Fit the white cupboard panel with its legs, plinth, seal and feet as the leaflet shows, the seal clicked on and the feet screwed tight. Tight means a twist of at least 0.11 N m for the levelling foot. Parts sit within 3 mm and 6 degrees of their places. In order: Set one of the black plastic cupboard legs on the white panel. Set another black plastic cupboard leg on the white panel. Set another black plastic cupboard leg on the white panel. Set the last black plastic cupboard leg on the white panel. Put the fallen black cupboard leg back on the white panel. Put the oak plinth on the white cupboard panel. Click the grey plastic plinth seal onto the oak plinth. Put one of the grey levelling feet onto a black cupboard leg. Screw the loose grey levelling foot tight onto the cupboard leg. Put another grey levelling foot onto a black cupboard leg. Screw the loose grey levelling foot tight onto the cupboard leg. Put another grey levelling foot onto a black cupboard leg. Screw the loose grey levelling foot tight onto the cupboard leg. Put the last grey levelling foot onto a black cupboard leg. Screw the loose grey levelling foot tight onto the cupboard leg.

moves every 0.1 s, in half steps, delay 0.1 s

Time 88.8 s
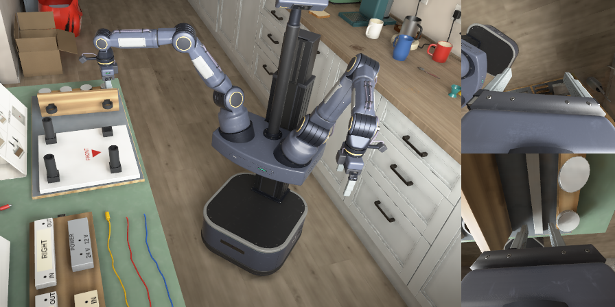C539 R392749645500600500466500594037e470682650 L614737515500600500498500400110e631670591

R496544499
R498524501
R501508502
hold
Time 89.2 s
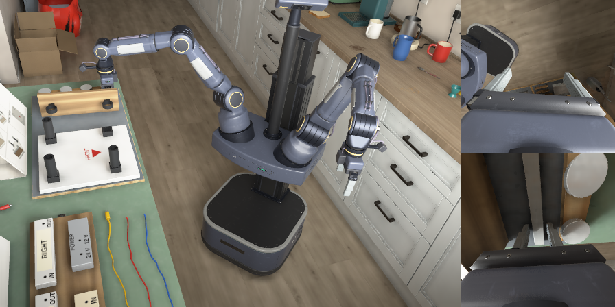C539 R391757645500600500467500594036e468683650 L614737515500600500498500400110e631670591

R501498502501500502464
hold
R502498499500500500500
hold
hold
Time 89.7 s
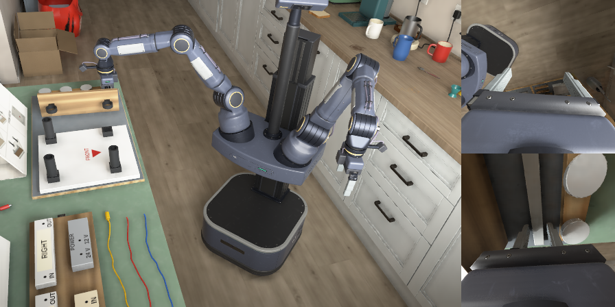C539 R391757645500600500467500594036e468683650 L614737515500600500498500400110e631670591

hold
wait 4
R503498503
hold
hold
